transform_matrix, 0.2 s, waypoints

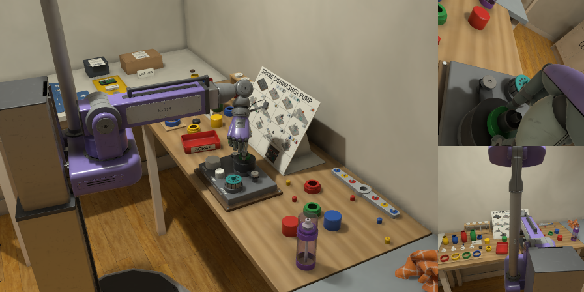R 515 -74 952, 0 0 -100, -41 -91 0, 16, tips 15 20 122, 15 69 123, 7 33 70, -8 29 64, -17 31 56. Base. Camera 44 -1498 1856, 22 84 -50, 96 -28 -5
matrix: 0.912 -0.411 -0.004 0.515 -0.411 -0.912 0.001 -0.074 -0.004 0.001 -1.000 0.952; gripper: 0.016; thumb: 0.015 0.020 0.122; index: 0.015 0.069 0.123; middle: 0.007 0.033 0.070; ring: -0.008 0.029 0.064; little: -0.017 0.031 0.056
base: 0.000 0.000 0.000

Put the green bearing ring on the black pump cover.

matrix: 0.912 -0.411 -0.005 0.514 -0.411 -0.912 0.001 -0.075 -0.005 0.001 -1.000 0.946; gripper: 0.001; thumb: 0.015 0.031 0.120; index: 0.016 0.058 0.121; ring: -0.008 0.029 0.063
